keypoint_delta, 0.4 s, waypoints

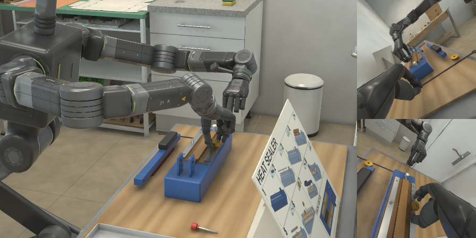R 98 656 1398, 4 100 4, 63 -6 77, 41, tips 11 21 124, 24 76 126, 7 76 125, -10 41 66, -21 39 60. L 153 684 1623, -13 93 -36, 30 38 88, 0, tips 13 -42 124, 24 -48 125, 6 -53 125, -10 -42 60, -22 -41 54. Base. Camera 753, 0 39 92, 100 1 0

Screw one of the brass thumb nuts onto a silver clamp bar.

R503500504498497498489502487t504503500i500494500m500495500r500500499l500500500 L500500500t501496499i500499500m500501499r500500499l501500500 B500500500
